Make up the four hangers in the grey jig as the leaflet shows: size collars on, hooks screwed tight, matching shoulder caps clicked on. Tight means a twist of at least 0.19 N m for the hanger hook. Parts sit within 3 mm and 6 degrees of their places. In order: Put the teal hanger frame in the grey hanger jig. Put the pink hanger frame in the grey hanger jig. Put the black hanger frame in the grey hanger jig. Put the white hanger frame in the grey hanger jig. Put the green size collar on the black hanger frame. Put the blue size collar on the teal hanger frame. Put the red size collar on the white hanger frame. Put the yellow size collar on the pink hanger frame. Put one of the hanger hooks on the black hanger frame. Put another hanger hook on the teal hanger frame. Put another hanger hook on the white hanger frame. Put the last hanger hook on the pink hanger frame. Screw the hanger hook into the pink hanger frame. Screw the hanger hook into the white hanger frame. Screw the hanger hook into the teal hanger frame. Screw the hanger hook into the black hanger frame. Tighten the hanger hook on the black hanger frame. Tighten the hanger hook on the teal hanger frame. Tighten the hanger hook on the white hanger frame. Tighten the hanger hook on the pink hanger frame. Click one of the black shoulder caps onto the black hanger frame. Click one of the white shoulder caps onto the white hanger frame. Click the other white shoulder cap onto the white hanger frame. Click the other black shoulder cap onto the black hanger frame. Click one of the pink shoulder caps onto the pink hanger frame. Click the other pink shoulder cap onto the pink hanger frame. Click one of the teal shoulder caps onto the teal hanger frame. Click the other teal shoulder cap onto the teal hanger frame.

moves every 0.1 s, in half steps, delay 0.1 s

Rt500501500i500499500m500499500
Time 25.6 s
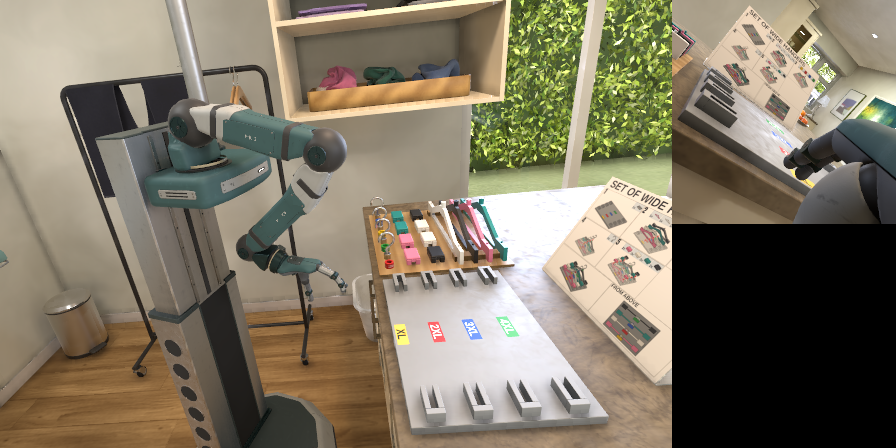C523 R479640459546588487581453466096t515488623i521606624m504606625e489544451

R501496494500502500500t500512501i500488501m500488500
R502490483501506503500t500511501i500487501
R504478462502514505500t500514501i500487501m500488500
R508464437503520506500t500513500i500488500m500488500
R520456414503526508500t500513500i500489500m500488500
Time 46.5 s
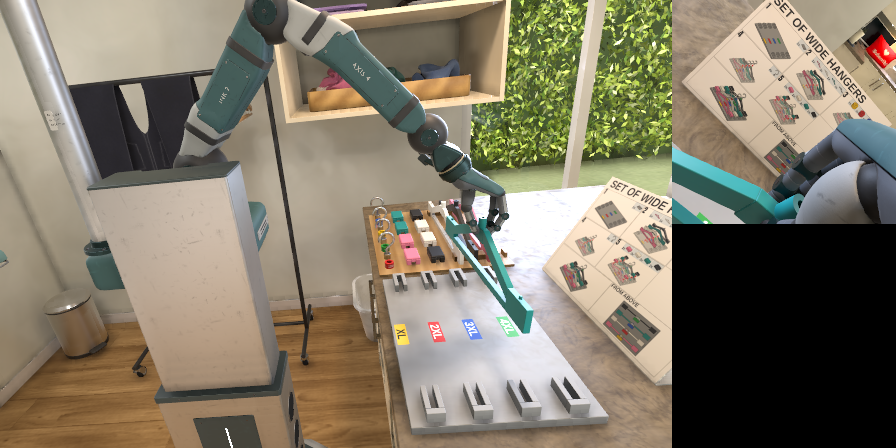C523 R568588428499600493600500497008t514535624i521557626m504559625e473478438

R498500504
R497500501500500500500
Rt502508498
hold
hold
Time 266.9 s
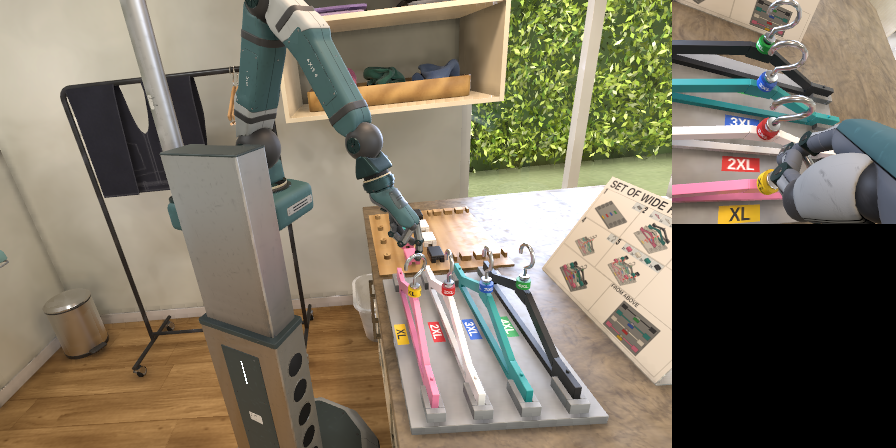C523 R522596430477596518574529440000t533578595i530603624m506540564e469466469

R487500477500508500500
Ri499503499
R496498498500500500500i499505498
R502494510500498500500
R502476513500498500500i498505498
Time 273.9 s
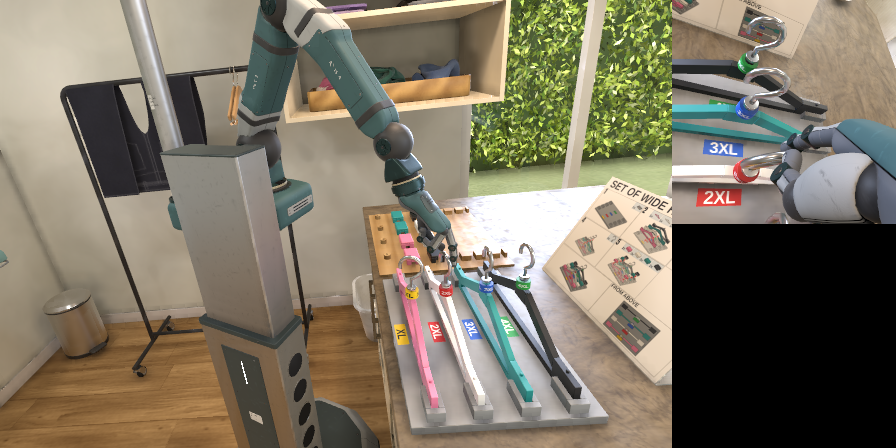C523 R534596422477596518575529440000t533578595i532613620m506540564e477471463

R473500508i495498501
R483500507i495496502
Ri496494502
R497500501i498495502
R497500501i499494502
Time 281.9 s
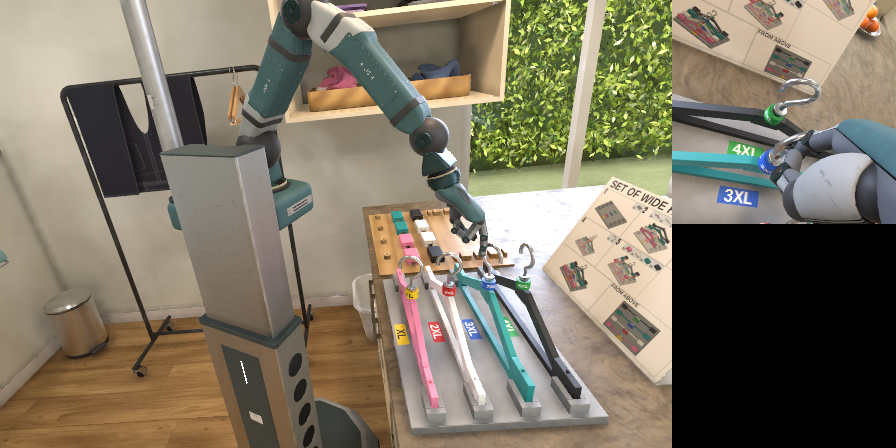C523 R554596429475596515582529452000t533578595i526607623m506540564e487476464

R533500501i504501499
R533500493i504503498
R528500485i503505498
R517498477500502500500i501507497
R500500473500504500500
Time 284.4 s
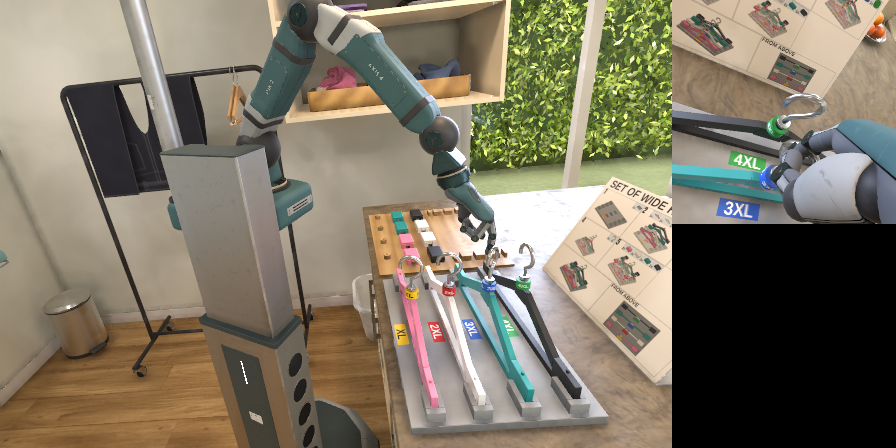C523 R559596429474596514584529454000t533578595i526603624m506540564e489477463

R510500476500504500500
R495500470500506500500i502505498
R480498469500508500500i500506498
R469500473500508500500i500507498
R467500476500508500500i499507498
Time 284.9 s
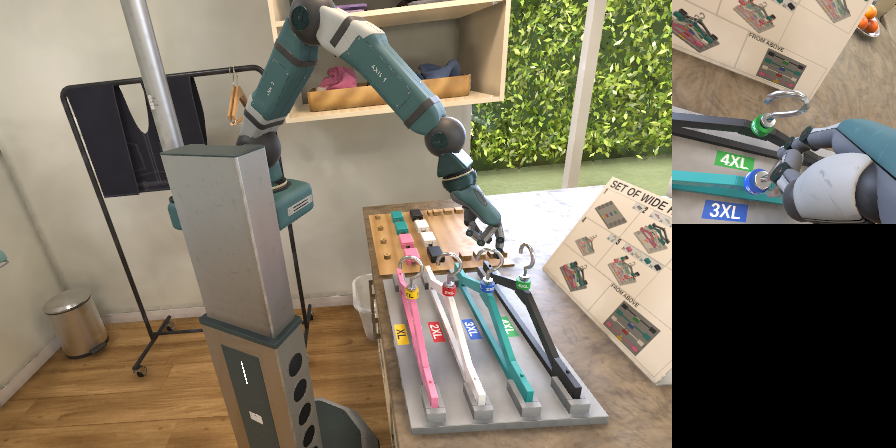C523 R559596423475596515582530450000t533578595i532608622m506540564e490479461

R470500480500508500500
R468500488500506500500i498502499
R469500495500504500500i497500500
R470500505i496499500
R475500509500502500500i495497501
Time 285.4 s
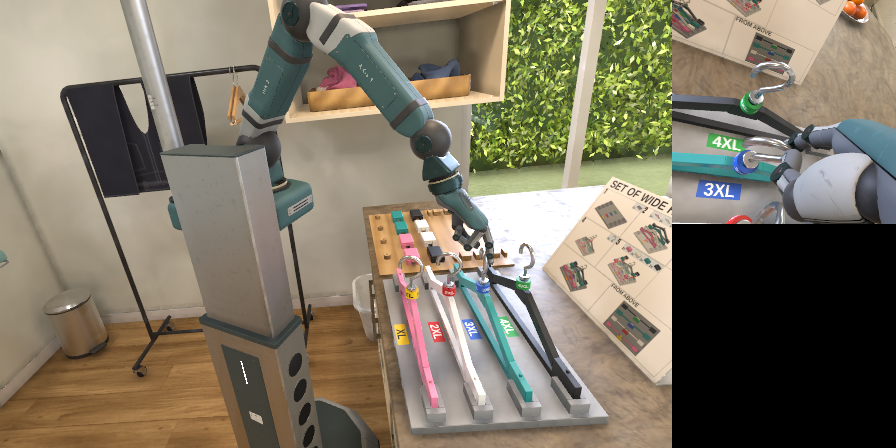C523 R552596421476596516579529447000t533578595i532615619m506540564e487477460

Ri496496502
R494498503i497497501
Ri498496502
Ri499495502
Ri500495502
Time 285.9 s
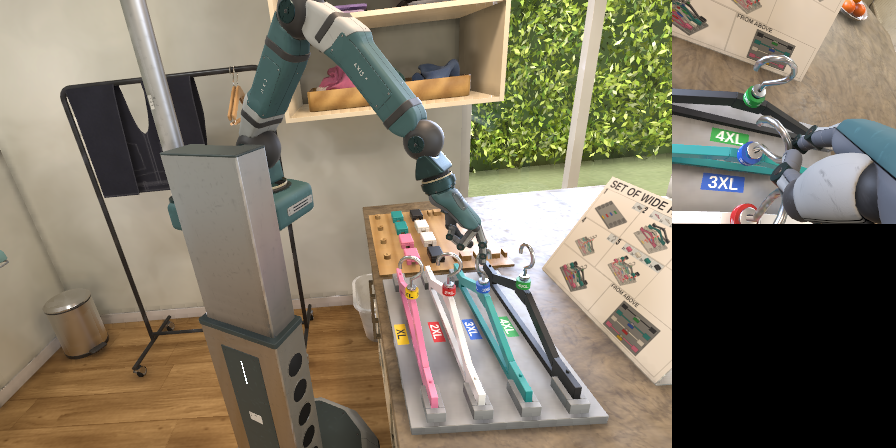C523 R550596422476596517579529446000t533578595i527615619m506540564e485475461

R496500503i500493503
R494500512500498500500
R495500522500496500500i500493503
R508500527500494500500i501493503
R521500529500492500500i502493502
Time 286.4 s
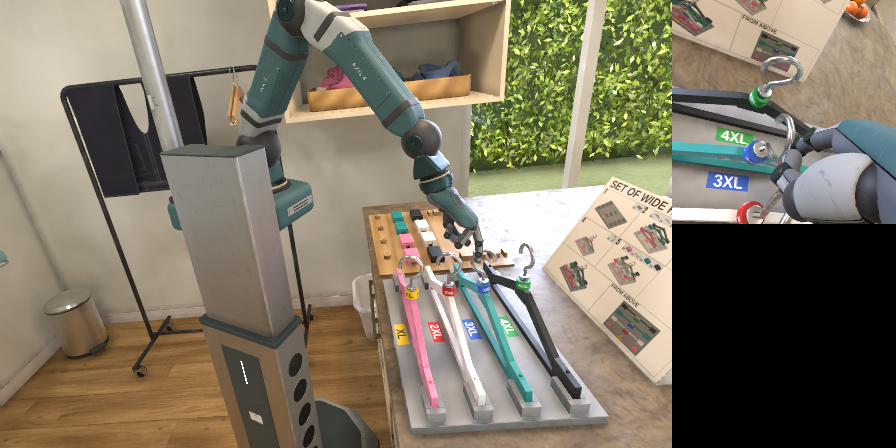C523 R549596424476596516580529447000t533578595i527611621m506540564e484475462

R530500529500490500500
R532502526500492500500
R531500518500492500500i502500500
R531500510i502503499
R533500501500496500500i502504499
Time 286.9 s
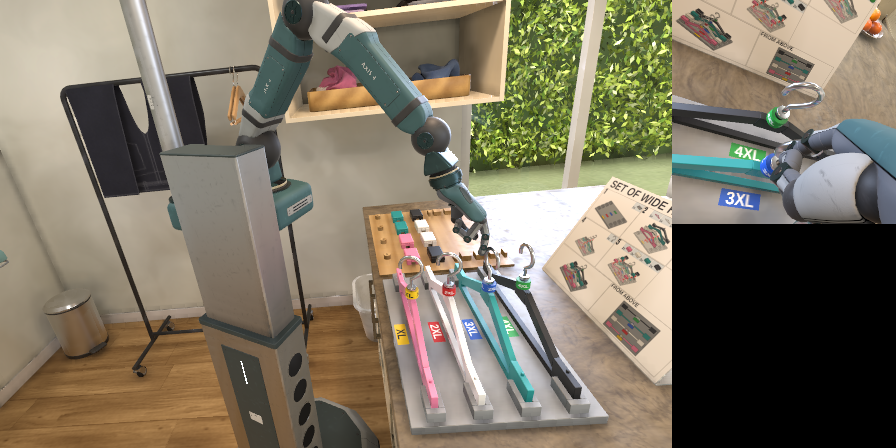C523 R555596429475596514583529453000t533578595i528603623m506540564e487476464

R532500494i502505499
R527500487i502505498
R517500480500502500500i501505498
R502500474500506500500i500505498
R488500471500508500500i499506498
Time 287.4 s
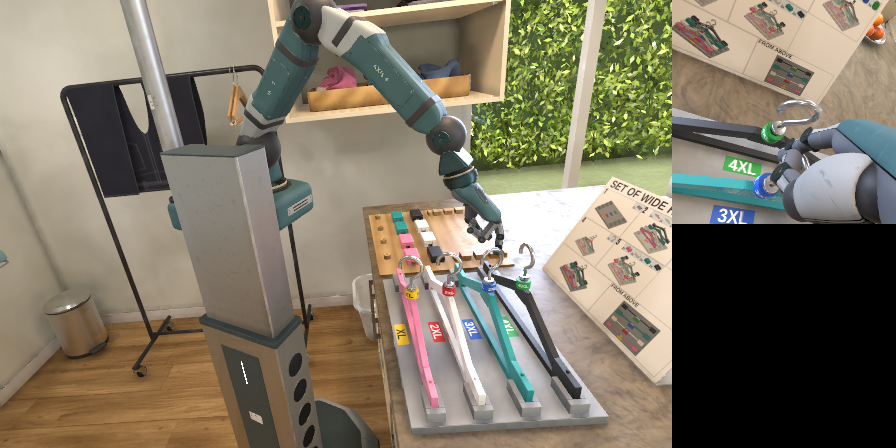C523 R562596427474596514583529453000t533578595i530606622m506540564e491479462

R476500472500508500500i499506498
R468500474500508500500i498505498
R467500476500508500500i498504499
R468500483500506500500i497501500
R468500492500504500500
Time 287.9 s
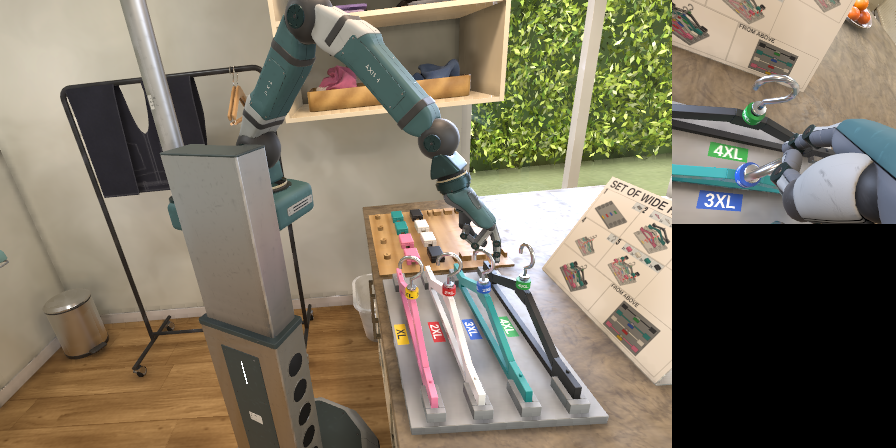C523 R556596421475596516580529448000t533578595i531614620m506540564e489478460

R467498499500504500500
R469498507i497498501
R475500514i498496502
R484500521500498500500
R496500525500494500500i499494502
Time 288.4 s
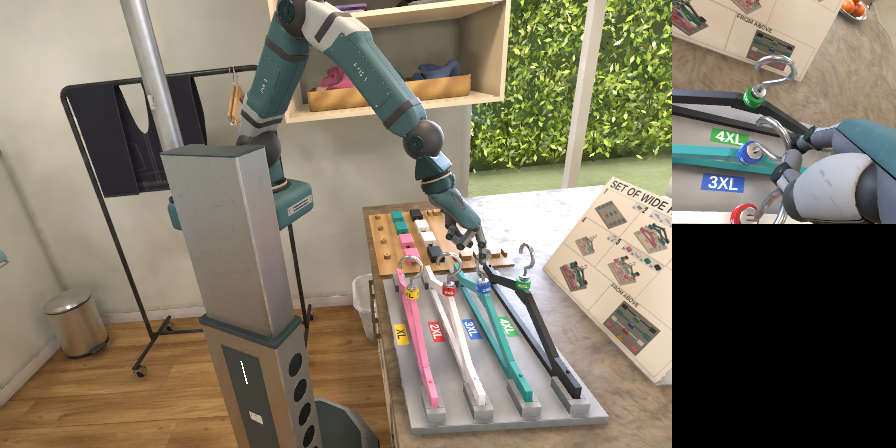C523 R549596422476596517579529446000t533578595i528616619m506540564e485475461

R513500527500492500500i500494502
R528500528500492500500i501494502
R533500528500492500500i501494502
R530502525499492502500i502494502
R532502517500492500500
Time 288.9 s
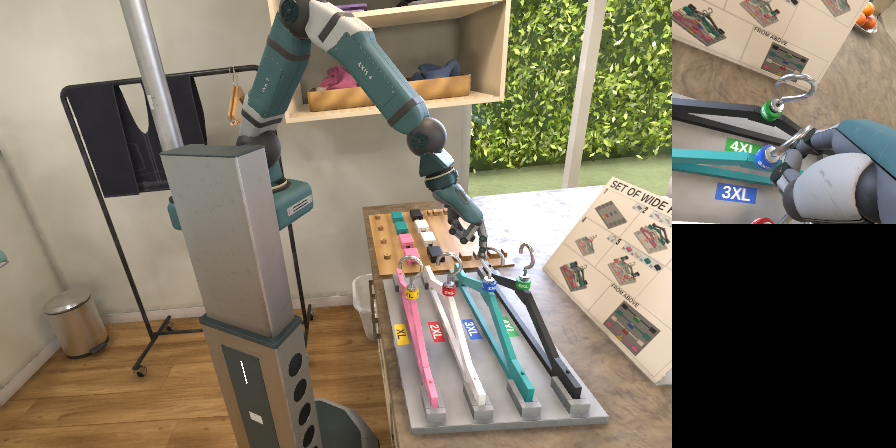C523 R553596428475596515582529451000t533578595i525608622m506540564e486475463

R534502509500494500500i503499500
R534500500i504502500
R531500492i504503499
R524500483500500500500i504504499
R512500477500502500500
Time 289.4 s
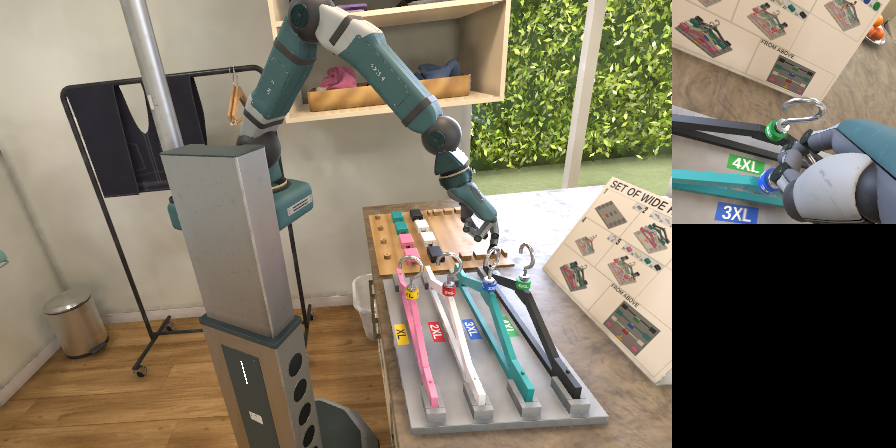C523 R560596429475596514584529453000t533578595i529603624m506540564e490478463

R496500473500506500500i501505499
R484500474500506500500i500505498
Ri500505498
R495498493i499504498
R502494505500500500500i498505498
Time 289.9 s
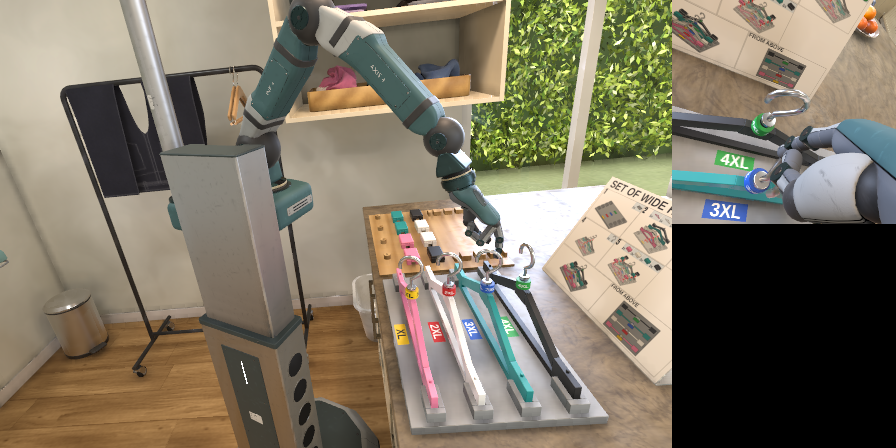C523 R560596424475596515582529451000t533578595i533608622m506540564e490479461

R504484513500498500500
R503458511i497502500
R500444504i498499501
R499460502i498498501
R499486502
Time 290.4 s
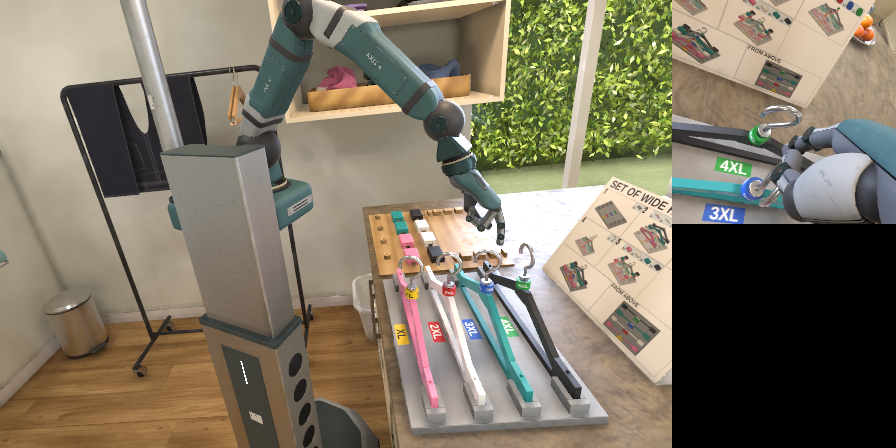C523 R560587426475596515583529452000t533578595i529612621m506540564e487476464

R502500501i500499500
hold
R503500499
R513500498500498500500
R530500495
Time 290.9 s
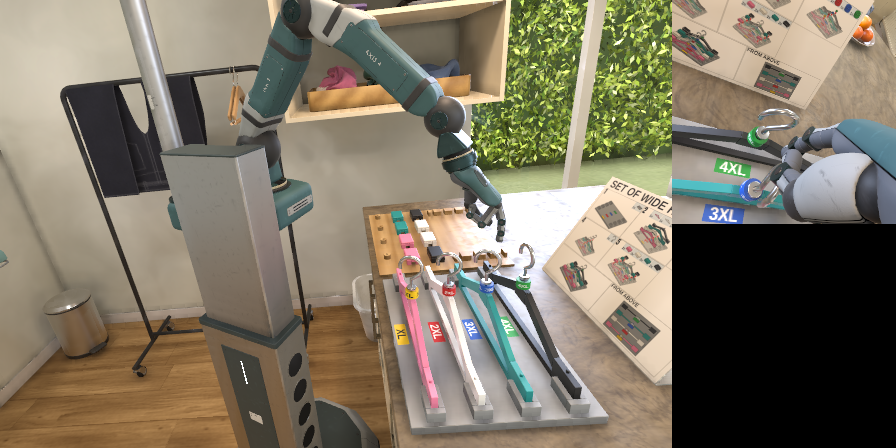C523 R561587426475596515583529452000t533578595i529610621m506540564e487475464

R552500491500496500500
R570500487500496500500
R578504484500496500500
R571512485500496500500
R545530492
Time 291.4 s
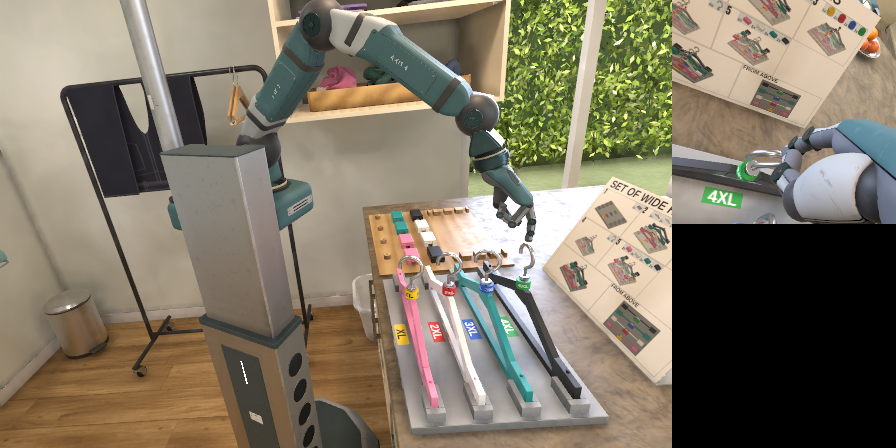C523 R576587423474595514584530455000t533578595i529610621m506540564e495482461

R519542499
R503538499
R497528496
R492514489498502499500
R482506484500504500500
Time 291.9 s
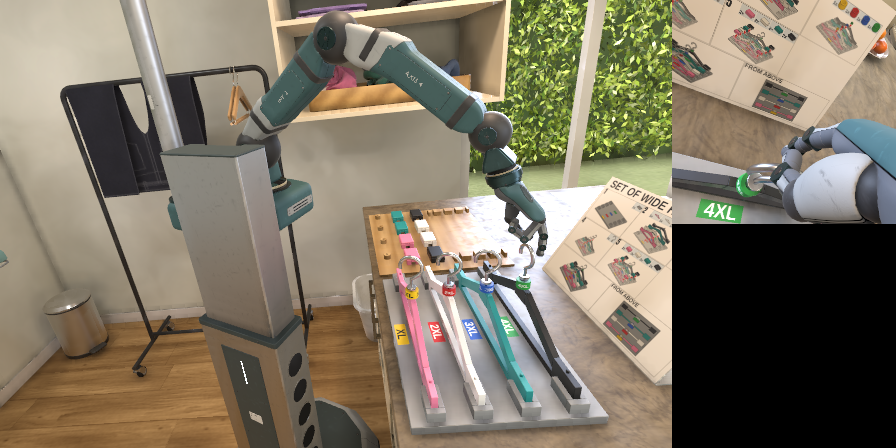C523 R580596421474596514584530455000t533578595i529610621m506540564e501489458

R467500485500506500500
R456498488500506500500
R458498498
R466500505500502500500
R471500512i498497501
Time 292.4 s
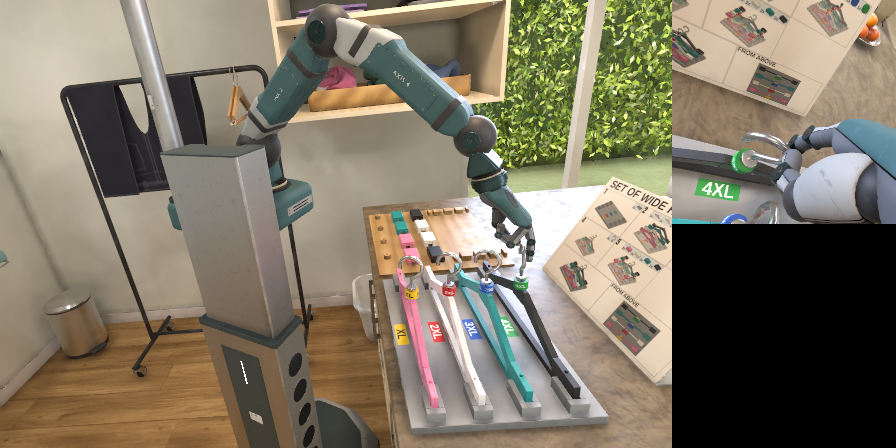C523 R572596419474596515583529452000t533578595i530613620m506540564e498486458

R479500518500500500500i498496502
R492498523500496500500
R507498526500494500500i499495502
R521500529500492500500i501495502
R529500531500492500500i502496502
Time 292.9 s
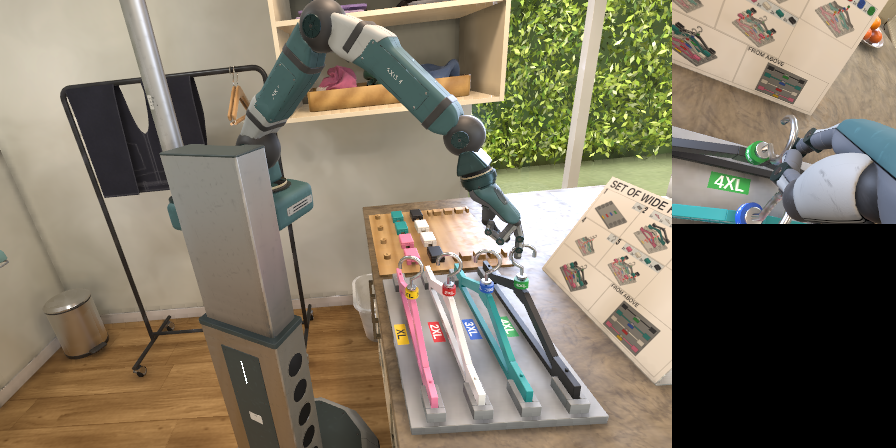C523 R569596424475596514584529454000t533578595i526611621m506540564e495483460

R533502528500492500500
R532502521500494500500i503497501
R532502512500494500500i503498500
R534500504i503499500
R533500497
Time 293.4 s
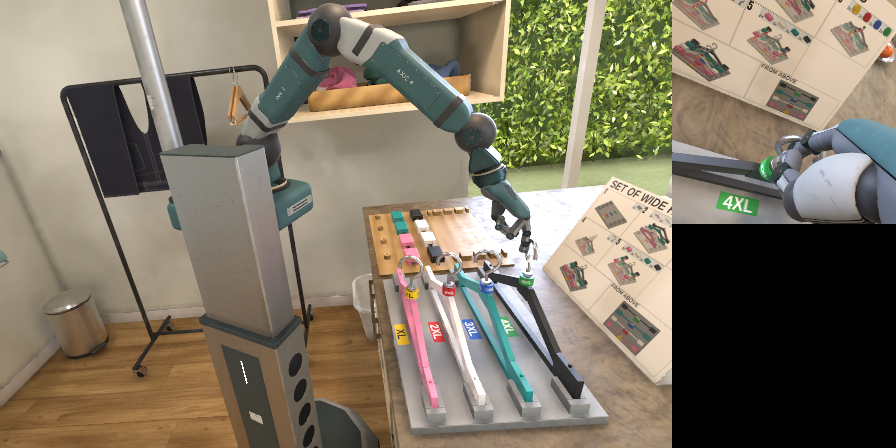C523 R577596428474596513586529458000t533578595i528603624m506540564e500486462

R531498489i503503499
R522498480500500500500i502505498
R508500472500504500500i501508497
R488500471500506500500i499505498
R473500470500508500500i499506498
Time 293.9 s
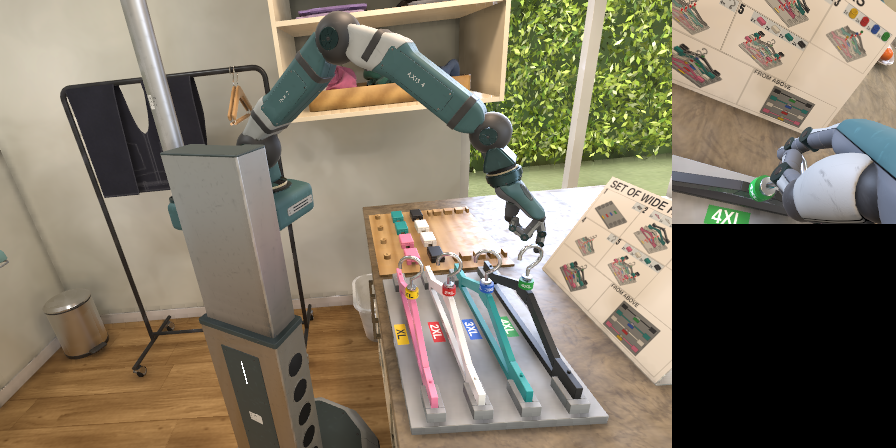C523 R581596424474596513586529457000t533578595i532607622m506540564e502489460

R469500473500508500500i498504498
R469500477500506500500
R470500484500506500500i497502499
R469498490i496501500
R467498499500504500500i496501500
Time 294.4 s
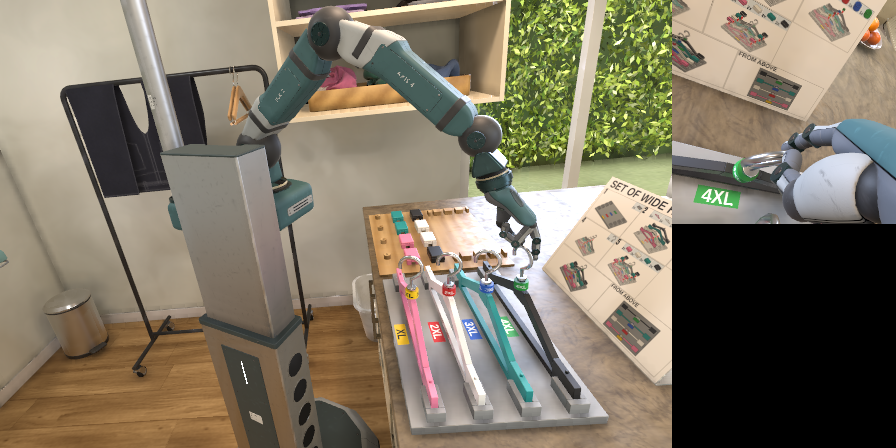C523 R574596419475596515583529453000t533578595i531613619m506540564e499487458

R470498505i496500501
R476500512500500500500i497498501
R484500518500498500500i497496502
R498500526500496500500i498493503
R512500529500494500500
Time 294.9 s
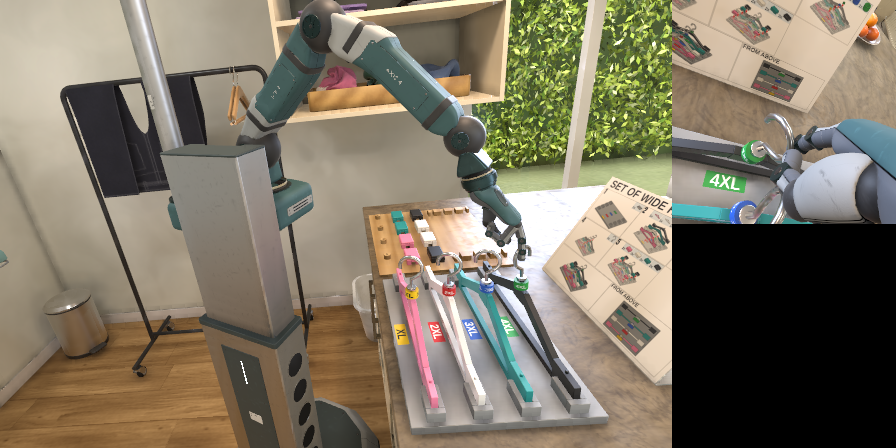C523 R569596422475596514583529452000t533578595i526616619m506540564e495483459

R524500531500492500500i500493503
R530502529501492503500i502493502
R532504526501492503500i503493502
R533502519500492500500i503497501
R533500510i503500500
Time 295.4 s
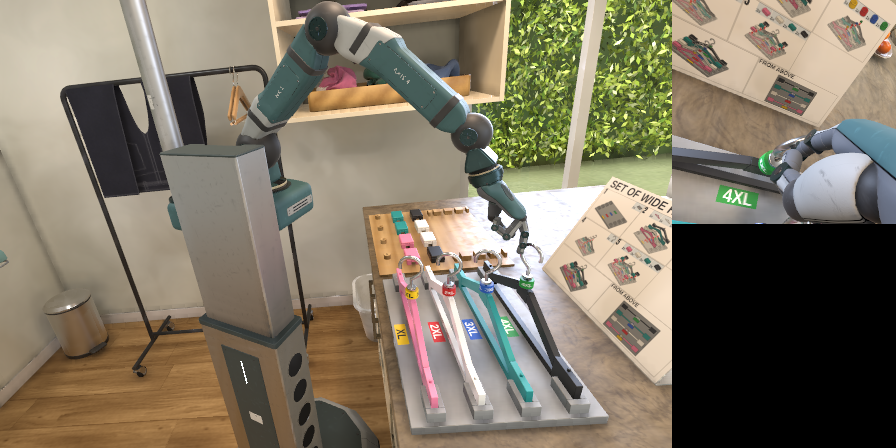C523 R574596428474596513585529457000t533578595i524606622m506540564e498484461

R533500501i504503500
R533500493i505503499
R528500485i505503499
R517500477500502500500i504506498
R501500471500504500500i502505498
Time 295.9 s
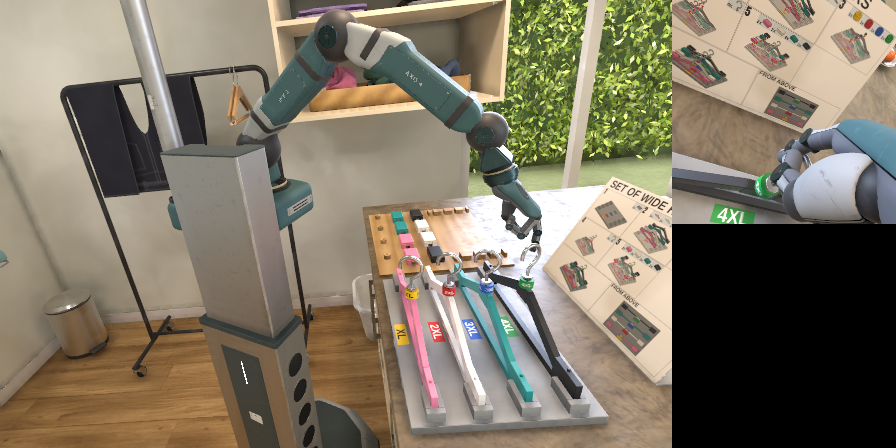C523 R581596426474596513586529458000t533578595i531605623m506540564e502488461

R484500471500506500500i501505498
R470500471500508500500i500504498
R466500473500508500500i499504498
R468500479500506500500
R469500486500506500500i497501500
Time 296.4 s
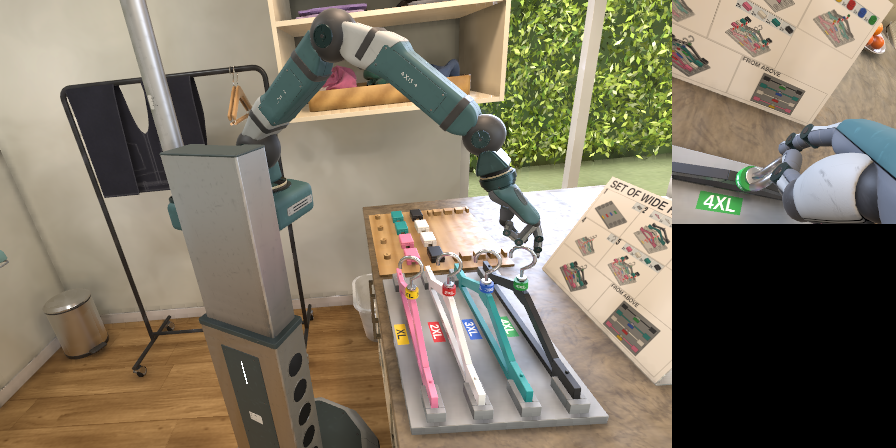C523 R576596420474596514584529454000t533578595i534612620m506540564e500488458

R470498493i497501500
R470498502i496500500
R474498507i495498501
R486500506i494495503
Ri495494503
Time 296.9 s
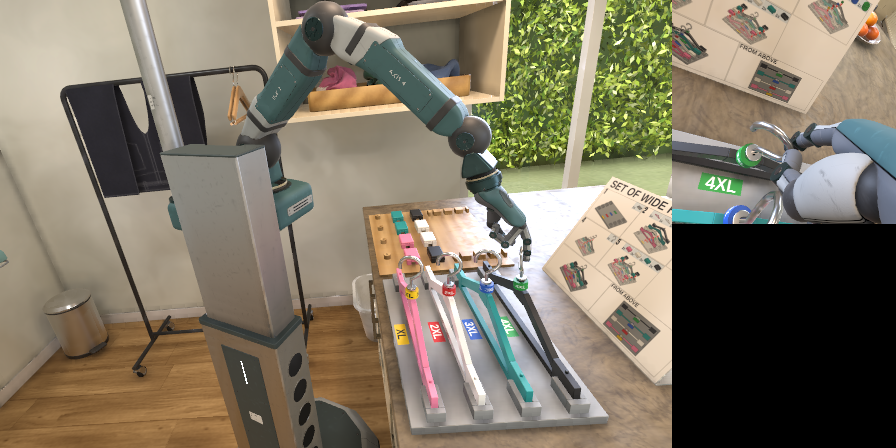C523 R570596420475596515583529452000t533578595i530616618m506540564e496485458

R497500501i497493503
R497500501
Ri499494503
Ri500494503
R495500506i500494503
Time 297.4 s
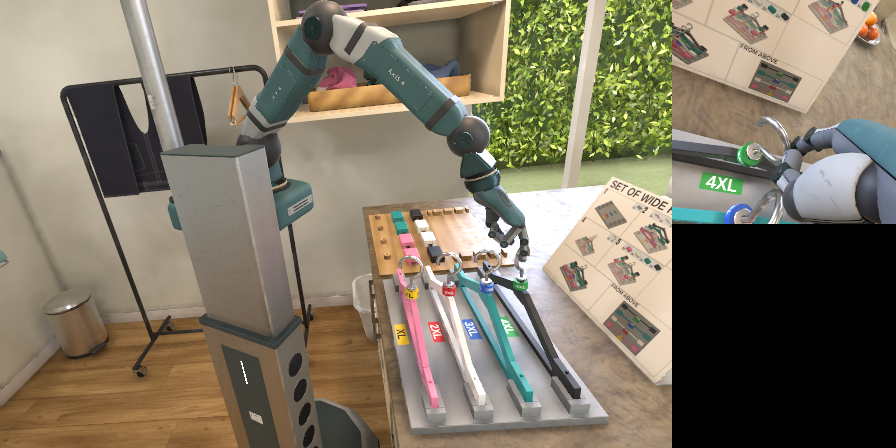C523 R570596420475596515583529452000t533578595i527612621m506540564e496484459

R490500515i501494502
R494500524500496500500
R508500527500494500500i501495501
R521500529500492500500i502497501
R528502528500492500500
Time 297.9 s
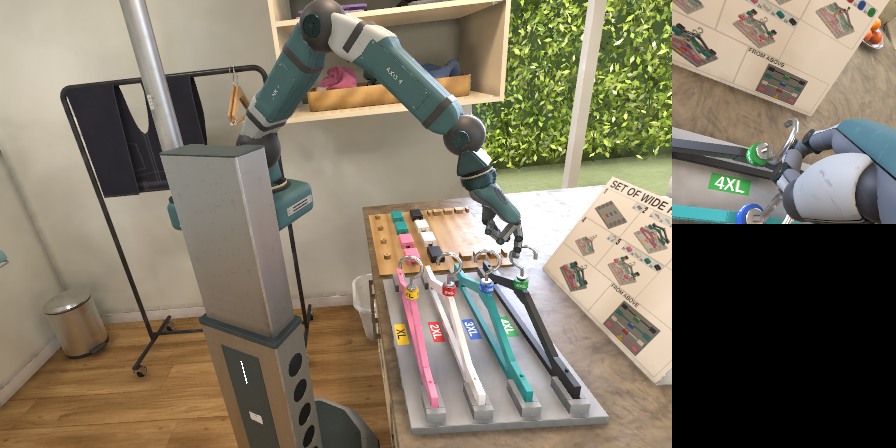C523 R570596424475596514584529454000t533578595i526607622m506540564e495483460

R532502526500492500500i503499500
R533500519500494500500i502500500
R533500510500496500500i502501499
R532500503500496500500i502503499
R531500496
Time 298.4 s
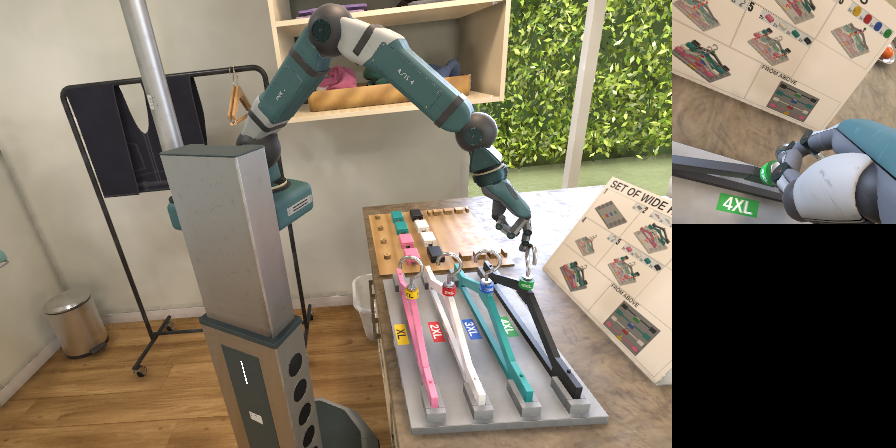C523 R577596428474596513586529458000t533578595i528603624m506540564e499485462

R527500487500500500500i501505498
R517500477500504500500i501506498
R503500472i500507497
R488500471500506500500i500508497
R474500473500508500500i499508497
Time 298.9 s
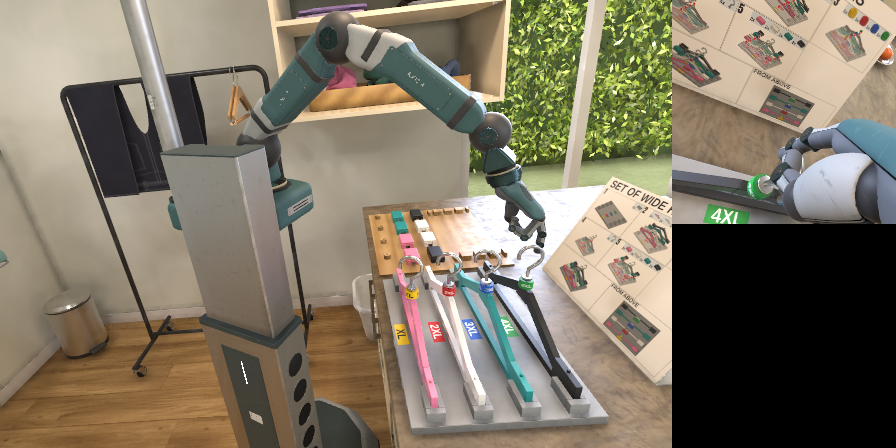C523 R581596424474596513586529458000t533578595i531607622m506540564e502489460

R468500474500508500500i498505498
R467500476500506500500i497503499
R468500483500506500500
R469500490i497497501
R469500499500504500500i498496502
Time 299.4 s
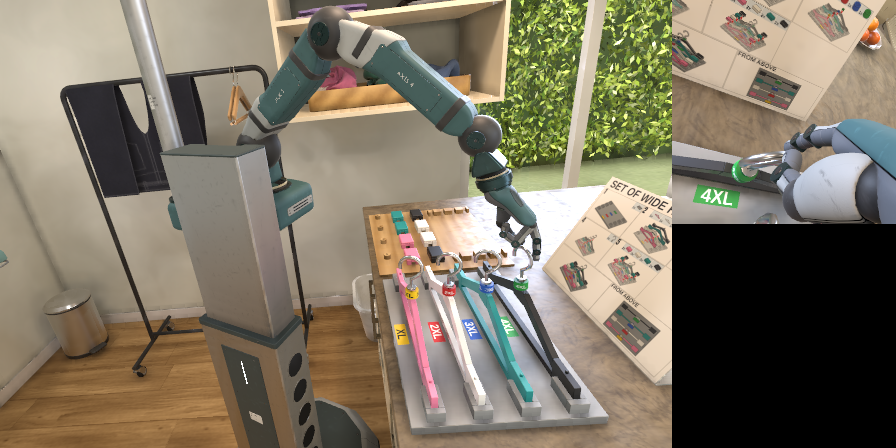C523 R574596419475596514583529453000t533578595i530616619m506540564e499487458

R469498507i498495502
R474498516500500500500i499495503
R482498522500498500500i499496502
R498500526500496500500i500495502
R516500529500492500500i501494502
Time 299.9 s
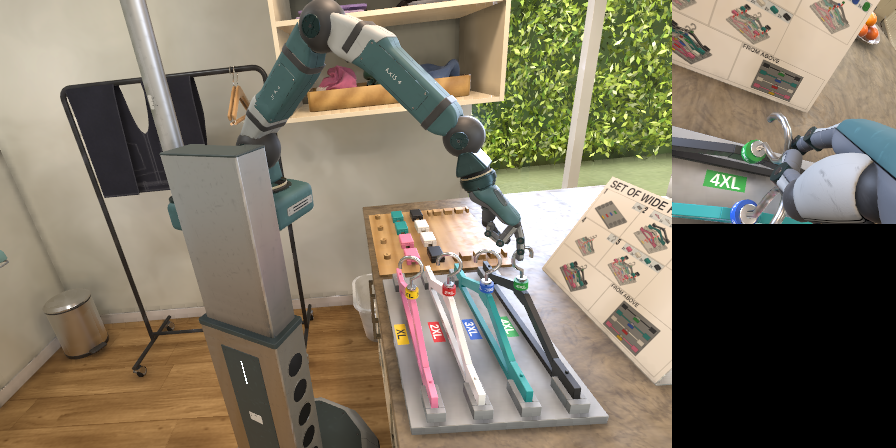C523 R568596422475596515583529452000t533578595i527614620m506540564e495483459

R530500529500492500500i501493502
R532502530501492503500i502494502
R530502525501492503500i503496502
R532500517500494500500i503498501
R532500508500496500500i503500500
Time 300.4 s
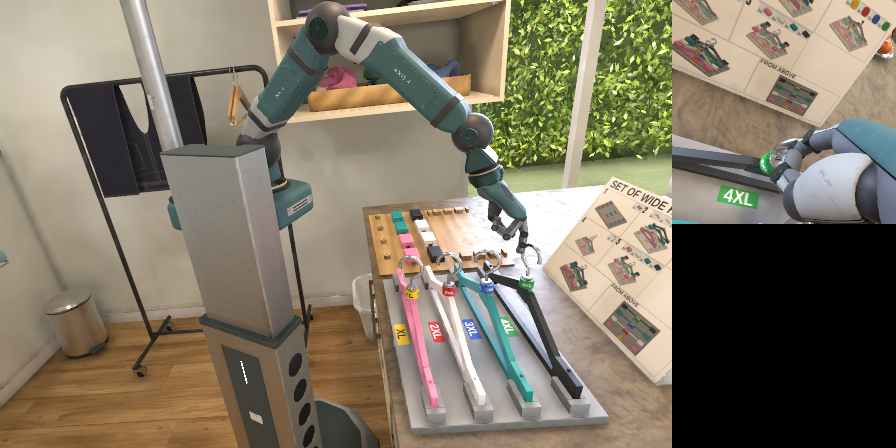C523 R574596428473595513585530457000t533578595i527605623m506540564e498485461

R534500500500496500500
R531502493i502505498
R524500483500500500500i502506498
R510500476500504500500i501505499
R495500470500506500500i500506498
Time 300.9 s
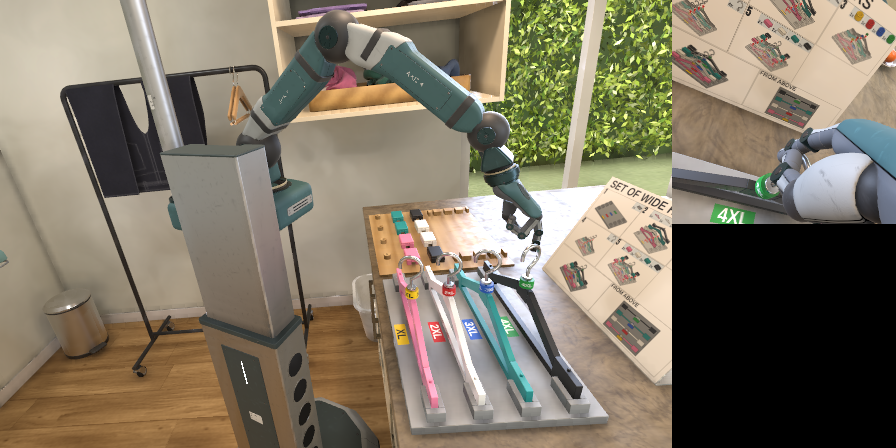C523 R581596426473595513586530459000t533578595i531605623m506540564e502489461

R487500477i499506498
R490500485
R496498498
R499496511i497502499
R500476513501498498500i497502499
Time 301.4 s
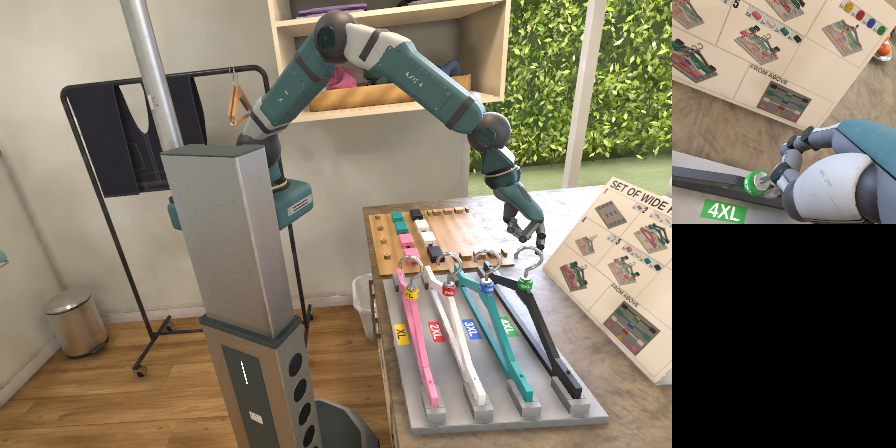C523 R580596423473595513585530457000t533578595i531612621m506540564e502489459

R500448509i498499500
R500444504500500500500i500498501
R499470502
hold
R502500501
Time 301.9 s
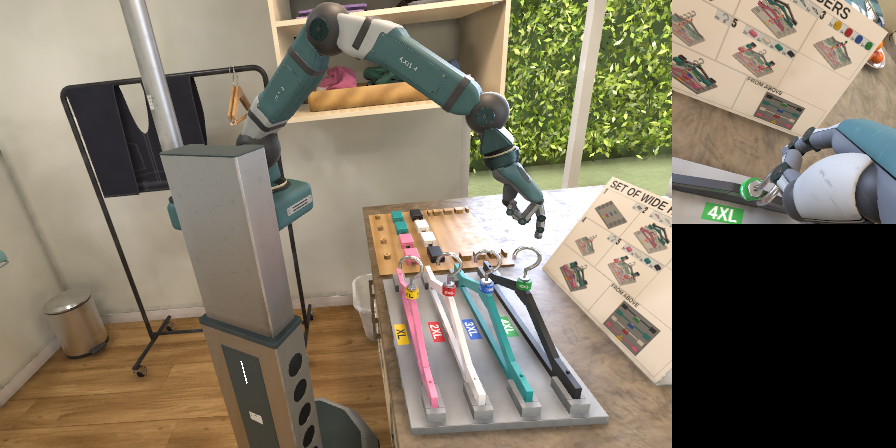C523 R580587425474596513585529457000t533578595i529611621m506540564e498485462

hold
hold
hold
Rt500493508i498499501m500500501
Rt497473523i493498502m500501504
Rt490438531i490496502m500502507
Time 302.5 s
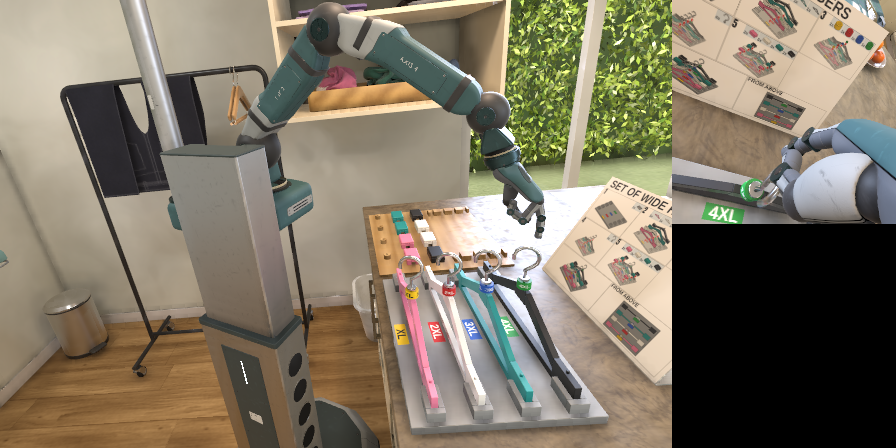C523 R580587425474596513585529457000t533577596i529610621m506540564e498485462

Rt486424522i491496502m501501506
Rt486436508i493497501m500503507
Rt490461497
R498500499m500502503
Rt498493498
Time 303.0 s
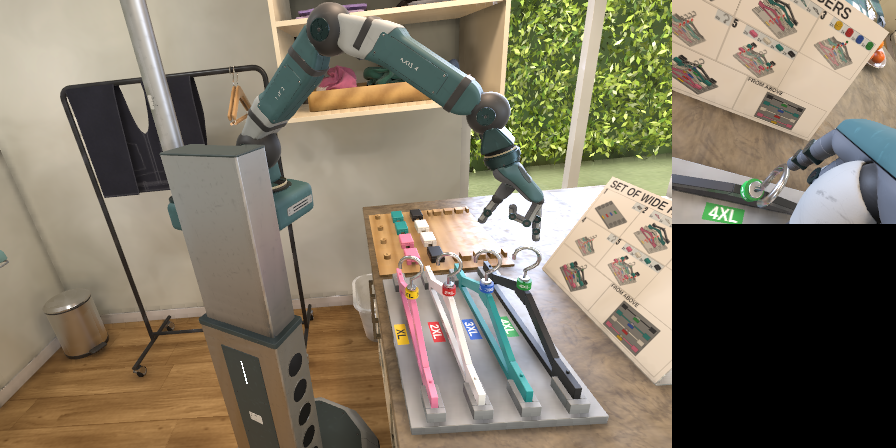C523 R580587425474596513585529457065t517495625i516606624m506543573e498485462

R501500498500498500500t499507500i499495501
R504500500496490503500t499512501i499488501
R507502499494478503500t500512501i500487501
R513504498489460508500t500510501i500491500
R515506497486446513500i500491499
